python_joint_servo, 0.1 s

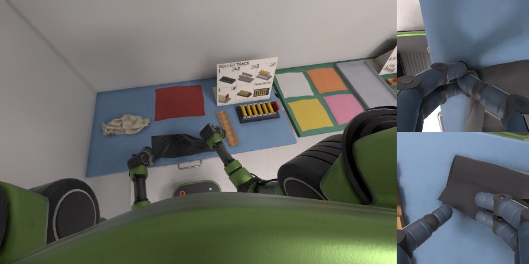R joints -20 -7 90 -40 -87 -83, 409 -175 845, 1 1 -100, -29 96 0, 25, tips 0 -20 144, 12 22 146, -12 21 146. L joints 9 -23 100 17 -40 152, 358 246 827, 0 0 -100, 99 -14 0, 0, tips 0 3 140, 12 -5 144, -12 -5 143. Torso joints 781. Base. Head -9 66. Camera 91 -9 1764, 40 -6 -91, -15 -99 0
right.servo_j([-0.351, -0.125, 1.578, -0.695, -1.513, -1.443])
right.gripper.move(0.025)
right.move_thumb(0.000, -0.020, 0.144)
right.move_index(0.012, 0.022, 0.146)
right.move_middle(-0.012, 0.021, 0.146)
left.servo_j([0.166, -0.409, 1.752, 0.305, -0.694, 2.661])
left.gripper.move(0.000)
left.move_thumb(0.000, 0.003, 0.140)
left.move_index(0.012, -0.005, 0.144)
left.move_middle(-0.012, -0.005, 0.143)
torso.move(0.781)
base.move(0.000, 0.000, 0.000)
head.move(-0.149, 1.149)

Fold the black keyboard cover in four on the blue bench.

right.servo_j([-0.355, -0.087, 1.542, -0.674, -1.660, -1.277])
right.gripper.move(0.024)
right.move_thumb(0.000, -0.022, 0.146)
right.move_index(0.012, 0.022, 0.147)
right.move_middle(-0.012, 0.021, 0.147)
left.servo_j([0.166, -0.409, 1.752, 0.305, -0.695, 2.662])
left.move_thumb(0.000, -0.015, 0.129)
left.move_index(0.012, 0.011, 0.135)
left.move_middle(-0.012, 0.010, 0.135)
